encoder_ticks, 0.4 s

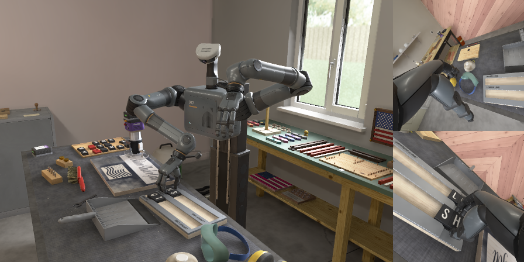R joints 89 19 -101 111 46 -86 128, 455 127 39, 3 0 -100, 99 -14 3, 42, tips 16 16 123, 26 75 125, 6 75 124, -13 42 57. L joints 69 133 -52 115 -77 70 -145, 427 413 358, 0 0 -100, -90 -43 -1, 96, tips 17 13 122, 29 -106 123, 6 -107 125, -18 -107 121. Torso joints 704. Base. Camera 1333 1165 674, -68 -68 -27, -71 71 1
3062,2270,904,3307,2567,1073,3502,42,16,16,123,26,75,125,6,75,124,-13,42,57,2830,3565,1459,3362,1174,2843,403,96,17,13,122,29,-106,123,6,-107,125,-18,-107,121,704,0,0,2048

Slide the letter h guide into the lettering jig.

3062,2270,904,3308,2567,1073,3502,50,16,12,123,26,79,125,6,79,125,-13,42,58,2830,3565,1459,3362,1174,2843,403,96,17,13,122,29,-106,123,6,-107,125,-18,-107,121,704,0,0,2048
